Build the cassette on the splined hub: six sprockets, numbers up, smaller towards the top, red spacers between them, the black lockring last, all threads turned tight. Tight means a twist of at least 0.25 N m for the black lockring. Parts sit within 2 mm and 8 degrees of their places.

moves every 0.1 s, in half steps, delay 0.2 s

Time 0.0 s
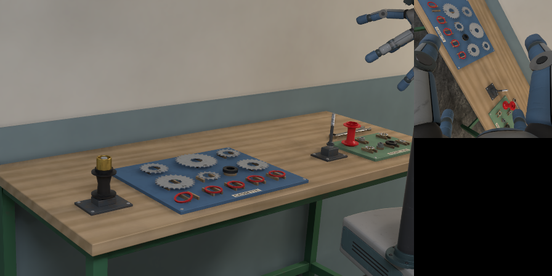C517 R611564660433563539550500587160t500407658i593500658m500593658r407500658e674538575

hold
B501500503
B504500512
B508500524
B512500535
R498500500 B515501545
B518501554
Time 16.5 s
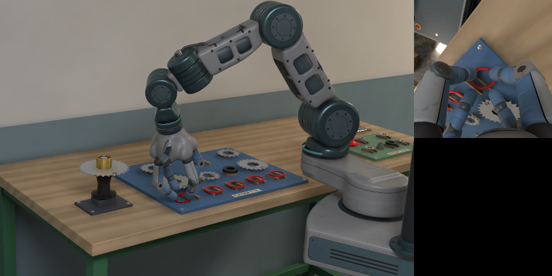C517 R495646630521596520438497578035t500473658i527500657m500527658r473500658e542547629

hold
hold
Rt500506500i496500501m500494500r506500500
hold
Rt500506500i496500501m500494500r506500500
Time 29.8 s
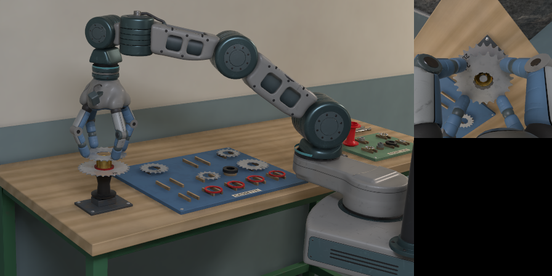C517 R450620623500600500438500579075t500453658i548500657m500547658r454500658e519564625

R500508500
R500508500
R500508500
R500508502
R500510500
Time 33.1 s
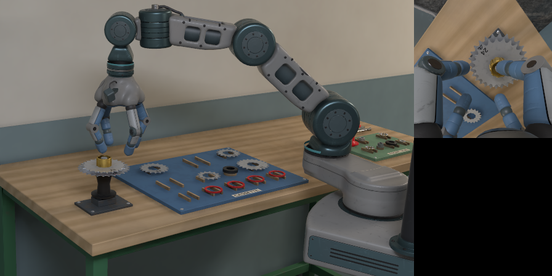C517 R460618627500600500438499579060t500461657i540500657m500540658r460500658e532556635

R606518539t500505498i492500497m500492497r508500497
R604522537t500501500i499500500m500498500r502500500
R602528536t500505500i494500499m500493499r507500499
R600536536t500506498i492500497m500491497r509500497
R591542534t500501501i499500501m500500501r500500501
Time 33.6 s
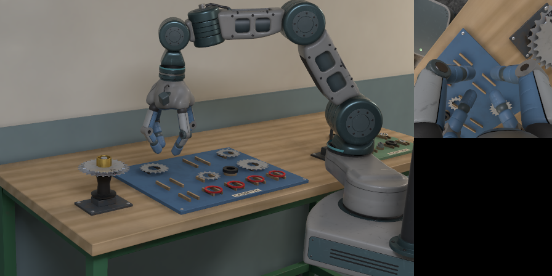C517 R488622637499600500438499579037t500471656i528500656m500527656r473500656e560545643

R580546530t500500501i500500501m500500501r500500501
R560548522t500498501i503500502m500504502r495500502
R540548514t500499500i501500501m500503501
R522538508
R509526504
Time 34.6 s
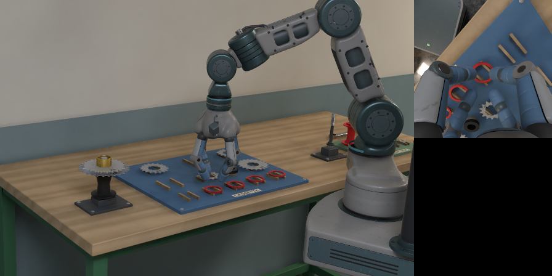C517 R514639646500600500438500579034t500473657i527500657m500527657r473500657e578541646

R500524498
R500528498
R502526498
R500520500
R500512500
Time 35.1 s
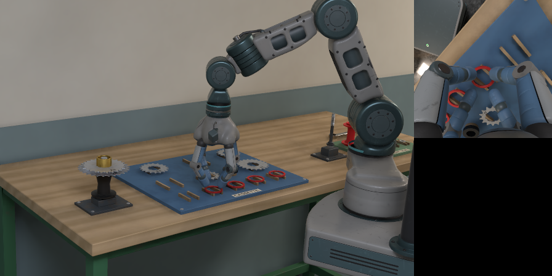C517 R514644646500600500438500579034t500473657i527500657m500527657r473500657e577542646

R500506500
hold
hold
Rt500504500i496500500m500495500r505500500
hold
Rt500504500i496500500
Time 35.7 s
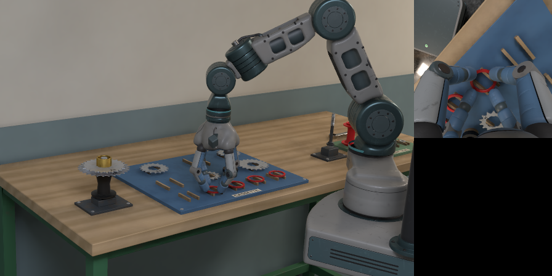C517 R514647646500600500438500579034t500473657i527500657m500527657r473500657e575543646

Rt500504500i496500500m500495500r505500500
Rt500504500i496500500m500495500r505500500
Rt500499500i498500500m500501500
Rt500502499i496500498m500496498r504500498
Rt500505498i491500496m500492496r508500496
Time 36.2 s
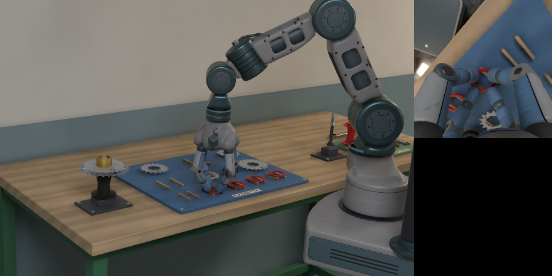C517 R514646646500600500438500579025t500478658i522500658m500521658r479500658e575543646

Rt500507497i488500494m500489495r511500494
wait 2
R496488499
R489472498
R474456491
R456446483e485504495
R434440477e464510493
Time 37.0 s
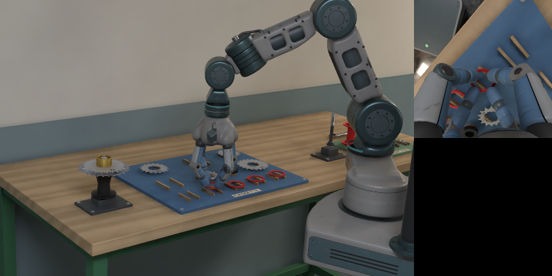C517 R512642645500600500438500579025t500478657i522500658m500521658r479500658e576542646

R421438472e445512491
R409444468
R407452466
R403458465
R400462464
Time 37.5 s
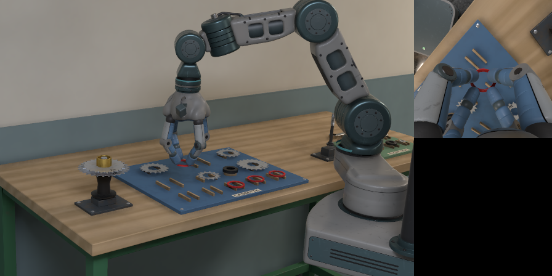C517 R493627638500600500438500579025t500478657i522500658m500521658r479500658e565544644

R400468464
R400474464
R403482465
R409490468
R425498473e427524462
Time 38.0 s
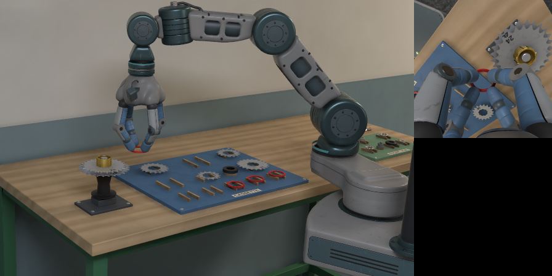C517 R467618629500600500438500579025t500478657i522500658m500521658r479500658e541552638

R440506478e443510463
R462512485
R480516492
hold
R498504498
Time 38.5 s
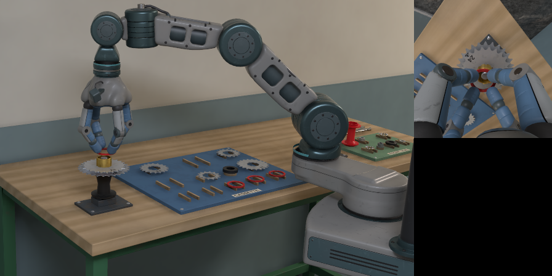C517 R450619623501600500438500579025t500478657i522500658m500521658r479500658e523557630

hold
R500500502
hold
hold
R500502500
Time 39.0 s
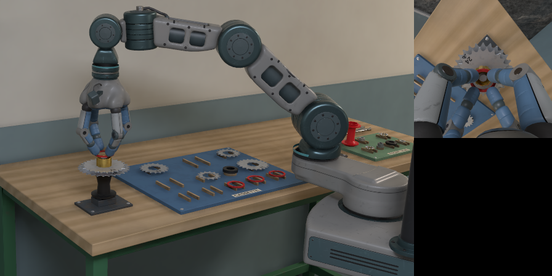C517 R450619623500600500438500579025t500478657i522500658m500521658r479500658e522558630

R500506500
R500508500
R500508500
R500510500
R500510500
R500508500
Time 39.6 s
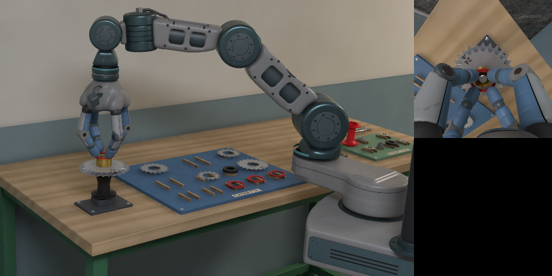C517 R450621623500600500438500579025t500478657i522500658m500521658r479500658e522558630

hold
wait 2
Rt500504498i492500496m500492496r508500496
Rt500493500i505500499m500505499r495500499
Rt500480500i519500500m500520500r480500500
Rt500476501i524500501m500525501r475500501
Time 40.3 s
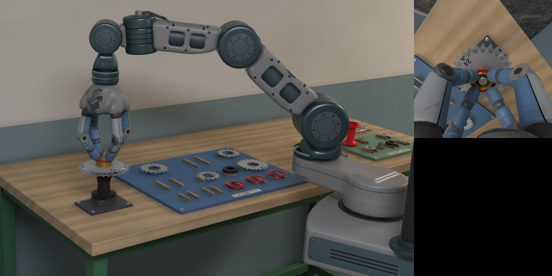C517 R450623623500600500438500579025t500478657i523500658m500521658r479500657e522559630

Rt500483500i519500500
Ri510500500r489500500
hold
hold
R500498500
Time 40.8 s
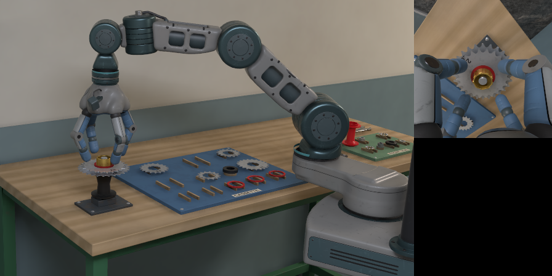C517 R450623623500600500438500579072t500454657i545500658m500545658r455500658e522559630

R500496500
R505488503
R512480508
R527478523
R549484541500498500500
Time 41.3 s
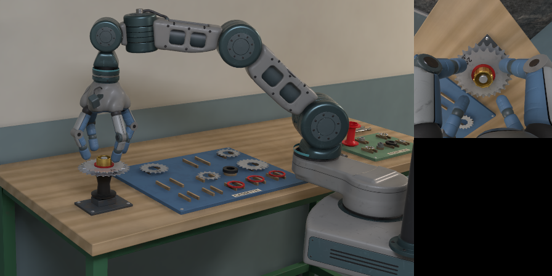C517 R450621624500600500438500579074t500453657i546500658m500546658r453500658e522558630

R567490557
R579494565500498500500
R582500569500496498500
R584502568500496498500
R584506568500496498500
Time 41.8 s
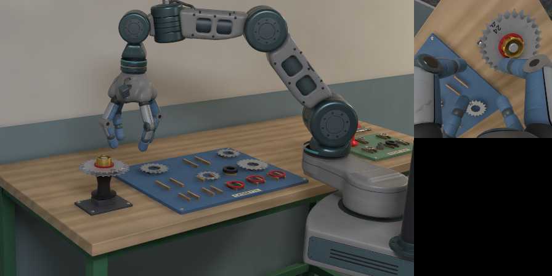C517 R466618637499600500437499578074t500453657i546500658m500546658r453500658e537550638

R584508568500496498500
R582510569500496498500e574486533
R582510569500496500500
R584512570
R582514569500498498500
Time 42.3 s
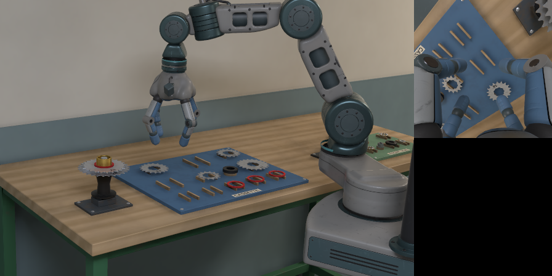C517 R489620655500600500434500575074t500453657i546500658m500546658r453500658e558543648

R581516567500496498500
R582516569500496500500
R582518569500496500500
R581520567
R581524567502496498500
